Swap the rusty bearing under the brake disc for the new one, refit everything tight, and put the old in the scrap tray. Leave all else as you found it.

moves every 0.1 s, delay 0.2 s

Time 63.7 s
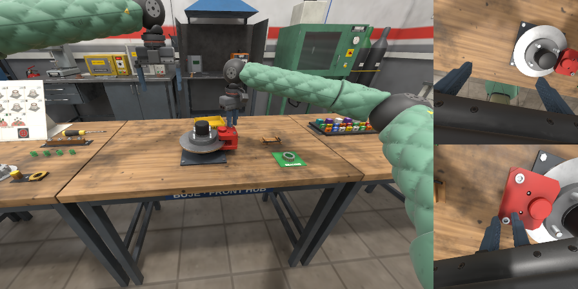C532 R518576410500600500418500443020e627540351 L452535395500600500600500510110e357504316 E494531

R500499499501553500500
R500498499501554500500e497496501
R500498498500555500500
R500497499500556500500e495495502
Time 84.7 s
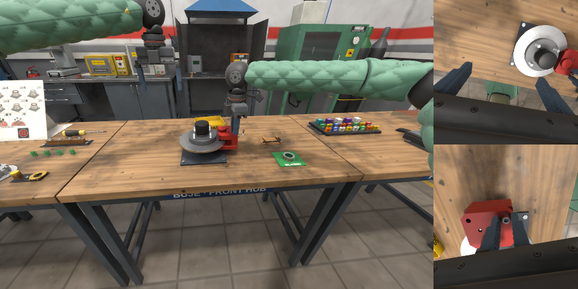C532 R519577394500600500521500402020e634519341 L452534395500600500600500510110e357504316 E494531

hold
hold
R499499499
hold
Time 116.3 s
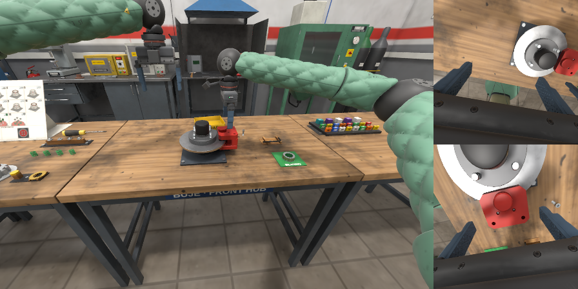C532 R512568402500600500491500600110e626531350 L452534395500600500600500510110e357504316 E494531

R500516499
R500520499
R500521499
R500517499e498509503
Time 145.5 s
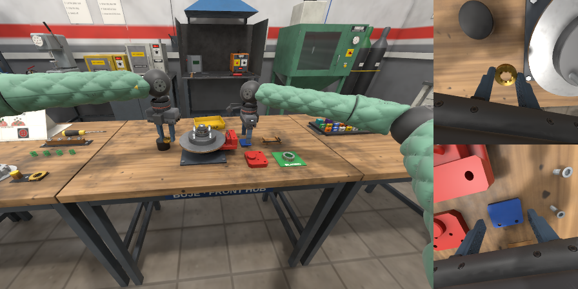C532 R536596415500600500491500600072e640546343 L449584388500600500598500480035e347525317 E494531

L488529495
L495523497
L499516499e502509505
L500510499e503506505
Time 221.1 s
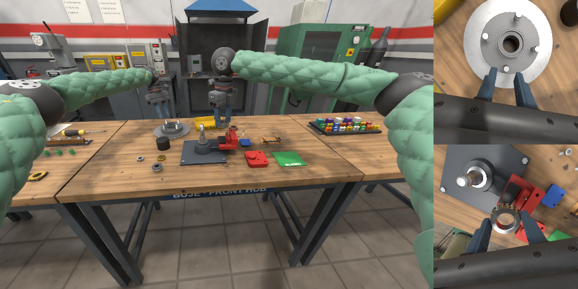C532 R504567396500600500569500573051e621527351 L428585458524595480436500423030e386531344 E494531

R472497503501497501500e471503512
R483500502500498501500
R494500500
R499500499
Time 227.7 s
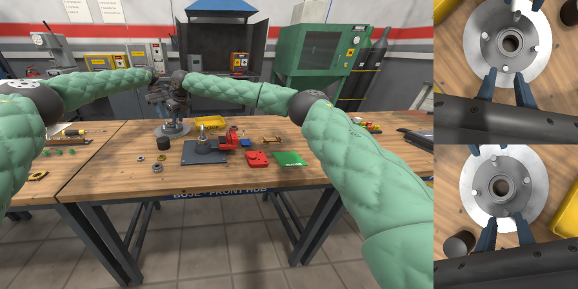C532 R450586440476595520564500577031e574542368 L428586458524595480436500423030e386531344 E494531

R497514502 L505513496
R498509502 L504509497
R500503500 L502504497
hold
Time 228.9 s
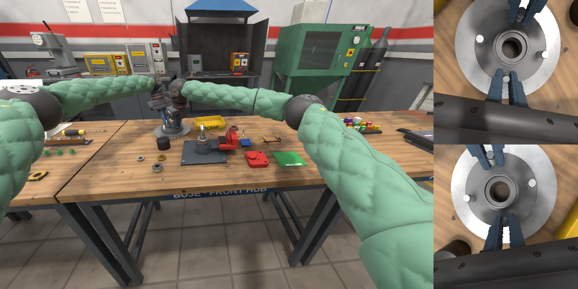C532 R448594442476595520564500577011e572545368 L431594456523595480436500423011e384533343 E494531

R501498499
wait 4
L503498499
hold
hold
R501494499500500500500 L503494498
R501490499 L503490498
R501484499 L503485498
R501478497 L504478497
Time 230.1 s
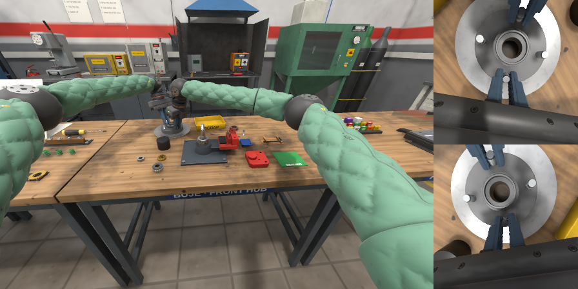C532 R448594441476595520564500577011e572545368 L431594456523595480436500423011e384533343 E494531

R504470493 L506470493
R508466489e500490499 L510465488
R514463484e508487498 L516463483e510488502
R519462480 L520459480
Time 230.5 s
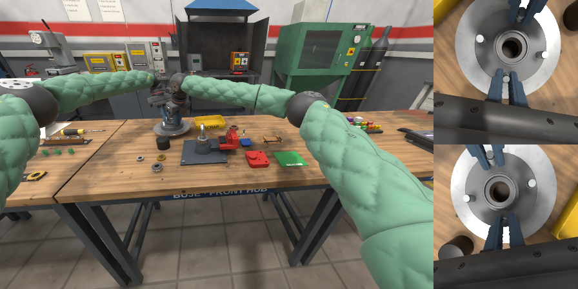C533 R449588439477595519564500577011e573543367 L432588454523595480436499423011e384530341 E494531

R523462477 L524458477
R525463474 L526460474
R525467472 L527464472
R526468471e523489493 L527465471
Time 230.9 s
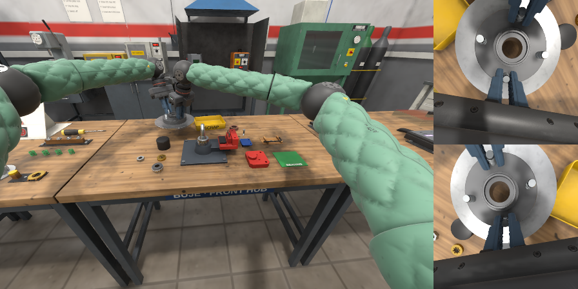C532 R457575431476595520564500577011e582536365 L440575446522596481436500423011e380521337 E494531

R527470470 L528467470
R528471471 L529468470
R528472470 L529470470
R529473469 L531471469
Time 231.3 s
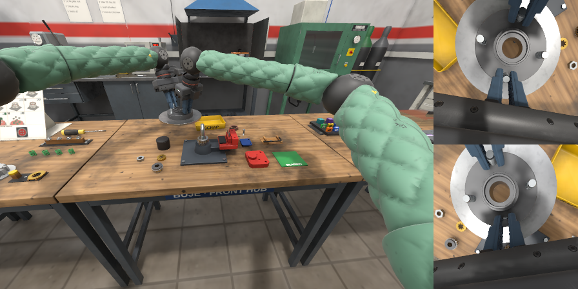C532 R468564420476595520564500577011e595530361 L451564434522596481436500423011e376514333 E494531

R530475468e527494489 L531473467e506491500
R530477468e527494488 L530475467e507491500
R530480468 L531478467e508492501
R529484469 L530482468e508495502
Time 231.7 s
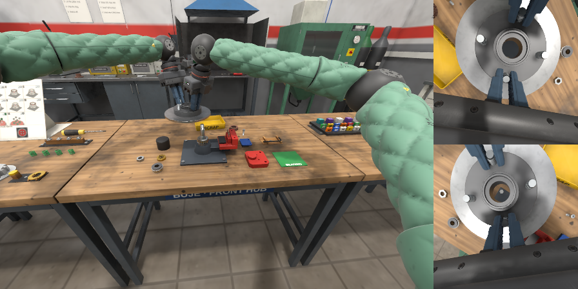C532 R479556407476595520564500577011e608526356 L462555422522596481436500423011e375507329 E494531

R526490472 L527489472e507498503
R521497477 L522495476e506502505
R514504483 L515503482e505505506
R508511489 L509509488e504509507
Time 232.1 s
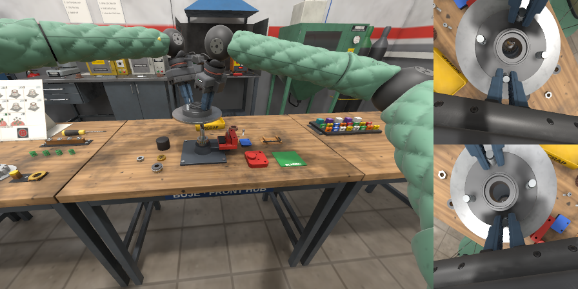C532 R491552395476595520564500577011e621524350 L474552410523596481436500423011e374502327 E494531

R503519494 L504518494e503514509
R500525497 L502523497e503518511
R499528499 L500527498e502520511
R499529499 L500527498e502520511
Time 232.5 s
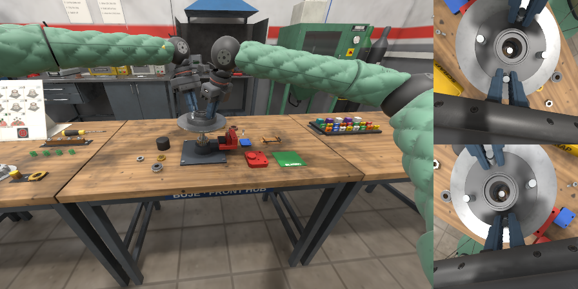C532 R494560392476595520564500577011e627528348 L477559406522596481436500423011e374504328 E494531

R499522499 L500521498e503517510
R499516498 L500515498e503516509
R498510498 L500509498e504514509
R498507499 L499505498e504512508
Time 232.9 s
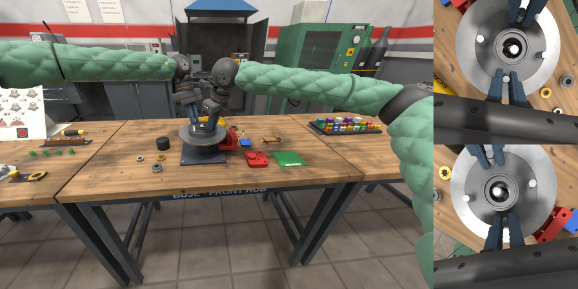C532 R495573391476595519564500577011e629534348 L478572406522596481436500423011e373509329 E494531

R499505499 L499504498e505511508
R499505499 L500504498e505512508
R499504500 L500503499e505512508
R499503500 L500502499e505511508
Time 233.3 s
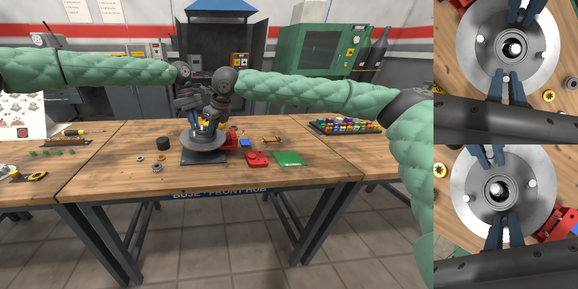C532 R495578391476595519564500577011e629536349 L478577406522596481436500423011e372511330 E494531

R499501500 L500499499e505509507
Le505508507
hold
hold
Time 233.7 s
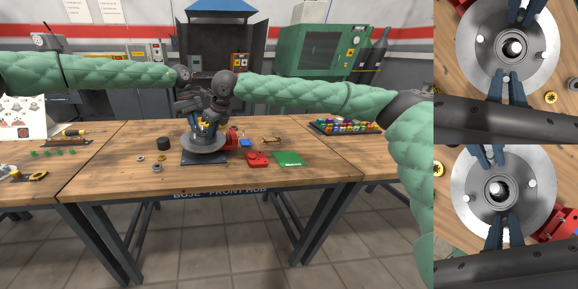C532 R495580392477595520564499577011e629537349 L478579406523595481436500423011e372513331 E494531

R500499500501500501519 L501501499499500499519
hold
hold
R500500500 L500501500500500500500
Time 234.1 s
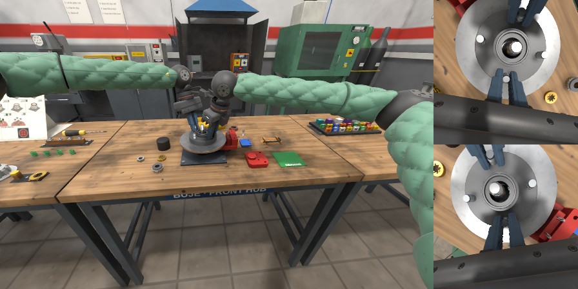C532 R495580392477595520564500577011e629538350 L478579406524595480436500423019e372513331 E494531

R499499499500500500500
hold
hold
hold
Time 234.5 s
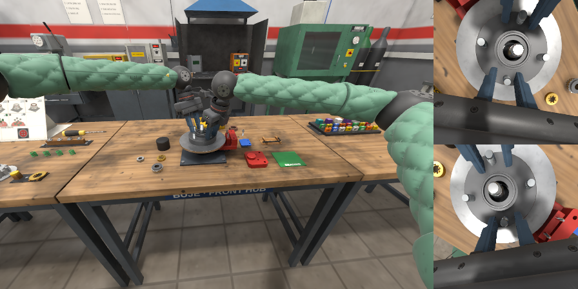C532 R494580392476595520564500577030e629538350 L478580406524595480436500423030e372514332 E494531

hold
hold
L498499499
L497500499
L497500499
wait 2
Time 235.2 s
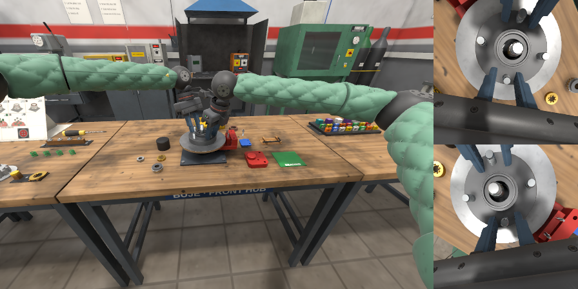C532 R494580392476595520564500577030e629538350 L478580407524595480436500423030e371514332 E494531

R501494498 L497494500
R502487497 L496487502
R505477495 L495478503
R507472494500499500540 L493474501500500501530
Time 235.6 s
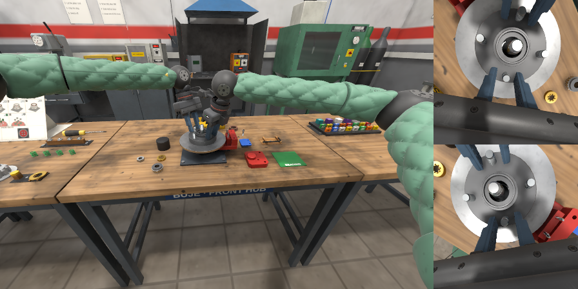C532 R495579392476595520564500577030e629538349 L477579407524595480436500423030e371514331 E494531

R512476497500496498540 L489477495501498502500e501491496
R516483503500492496540 L485485488502496503500e494490491
R522490510500488494540 L478493478503495505500
R526495514499485492540 L472502468503493507500
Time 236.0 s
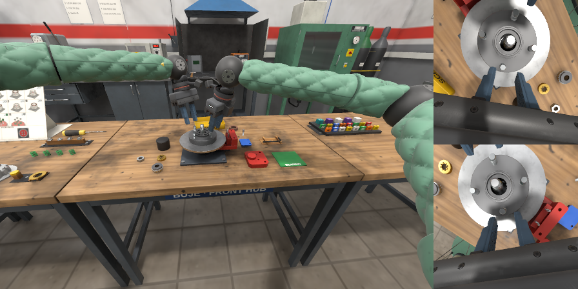C532 R499569391477596519561499579030e631534347 L473570407522596481437499422045e370509329 E494531

R531500518499483491540e506503497 L469508460504492508500
R532504520498483492540e506504497 L469513457504492507500
R534508522498483492523 L469518457504492507500
R532513521498483493500 L471521458504492507500
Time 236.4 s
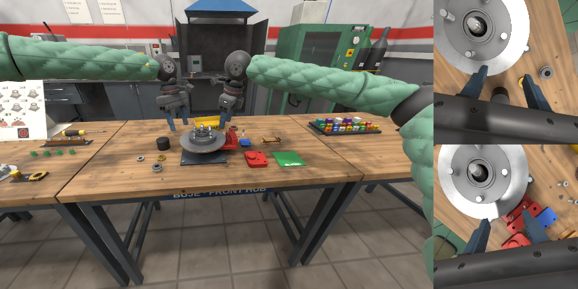C532 R511569398484598513541495591066e635534345 L462572393514598489446498416060e360504319 E494531

R533518522498482493500 L473524460504492507500
R532522522497482493500 L475527462504493506500e481503480
R530527521497483493500e499513503 L479528469503494505500
R527533519497484494500e499513503 L484526477503495504500
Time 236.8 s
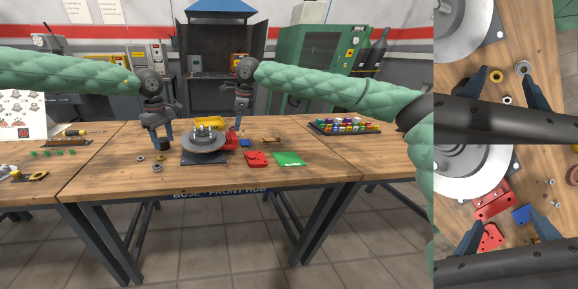C532 R525575407492599506516495599079e638538344 L450582376505600496456499410060e348503306 E494531

R521535514498487495500 L491520487502497503500
R514533509498490497500 L496514493501498502500
R507524503499494498500 L499507497
R503515501
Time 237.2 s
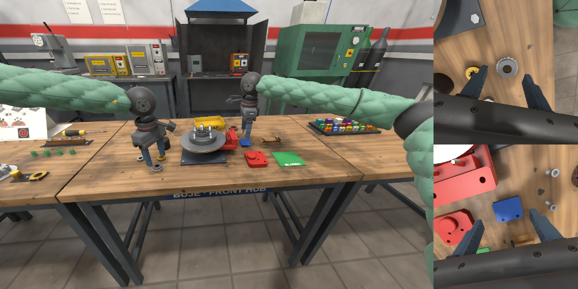C532 R535589415499600501494499600079e640543343 L444592368501600500462501408060e342504300 E494531

R500506499
hold
R500499499
hold
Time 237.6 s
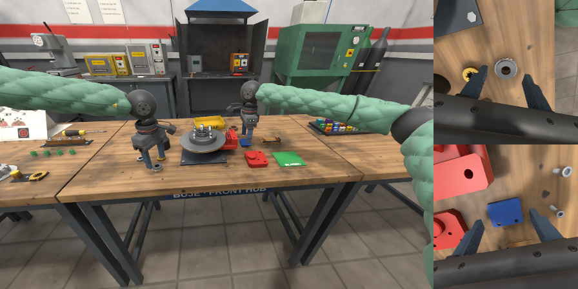C532 R536596415500600500491500600079e640546344 L444594368500600500462500407060e342504300 E494531

hold
hold
R499498499
L501498499
R499498498
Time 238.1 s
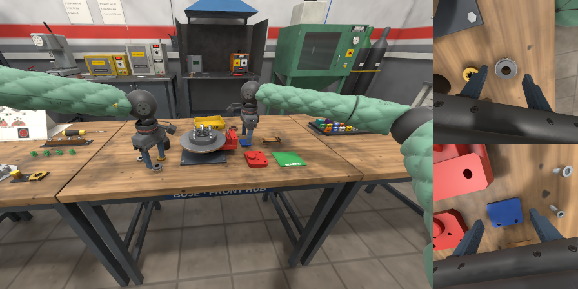C532 R536596416500600500491500600079e640546344 L444594368500600500462500407060e342504300 E494531

hold
R500498499
hold
L499501499
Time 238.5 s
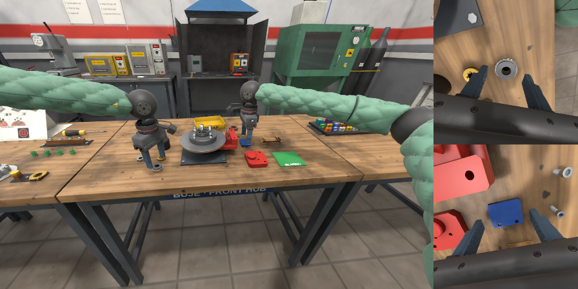C532 R536596415500600500491500600079e640546344 L444593368500600500462500407060e342504301 E494531

L498506499499500500500
L498511499
L499514499
L500513499
L500511499
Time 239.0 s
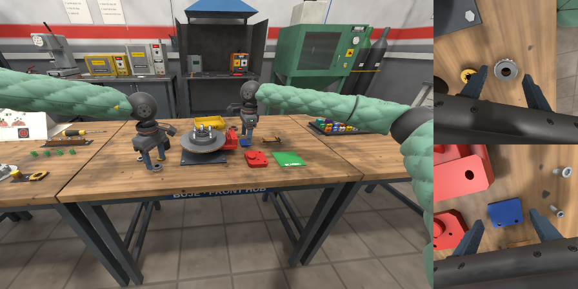C532 R536596416500600500491500600079e640546344 L443596368500600499462499407060e342506301 E494531

L500506499
L500502498
hold
L500499499
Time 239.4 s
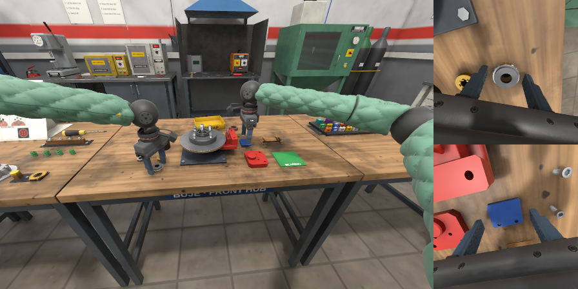C532 R536596415500600500491500600079e640546344 L444601368500600499462499407060e342508303 E494531

L500499500500500500460
L500499499500500500460
L500499499500500500460
L500498499500500500490
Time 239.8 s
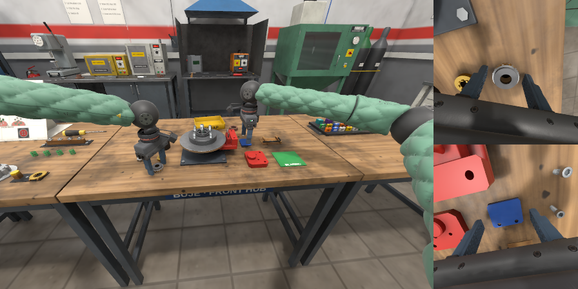C532 R536596416500600500491500600079e640546344 L444602368500600499462499407052e342508303 E494531

L500498499500500500490
L500498499501500500490
hold
hold
hold
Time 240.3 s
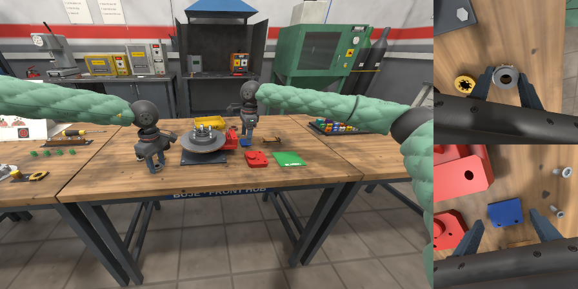C532 R536596415500600500491500600079e640546344 L444602368500600500462500407043e342508303 E494531

hold
L500492499
L501485500
L506475504500498500500e509490504
L513468509500496500500e516485509
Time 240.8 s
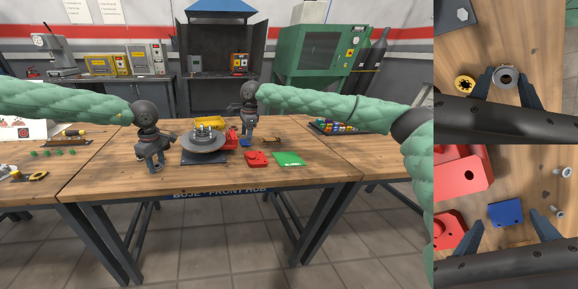C532 R536596415500600500491500600079e640546344 L444601368500600500462500407043e342508302 E494531

L523463516500494500500e524482516
L530461522500492500500e531482523
L535462525500491500500e537482526
L537464526500491500500e539483526
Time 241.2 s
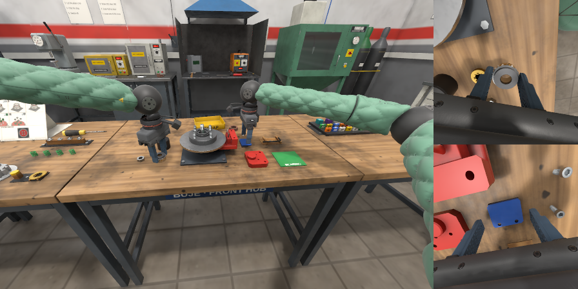C532 R536595416500600500491500600079e640546344 L449589372500600500467500406043e347501304 E494531

L538466527500491500500e541485527
L538468528501491500500e542487526
L538471528501491500500e543490526
L538473528501491500500e544492526
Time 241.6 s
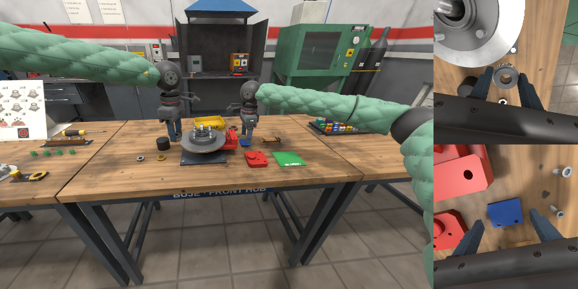C532 R536596415500600500491500600079e640546343 L464574383500600499480499402043e362492313 E494531

L533481525501492499500e539496523
L528488521501492499500
L518497514500494500500
L509503507500497500500
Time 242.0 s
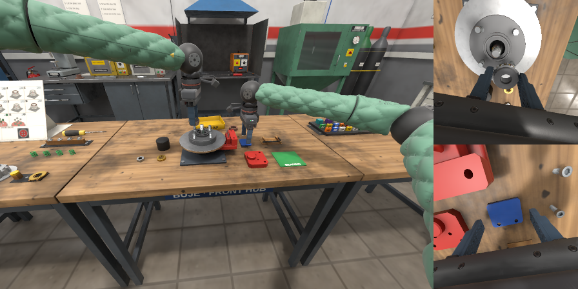C532 R536596415500600500491500600079e640546343 L480564395500600500493500400043e379487321 E494531

L502504502
L499500500
hold
hold
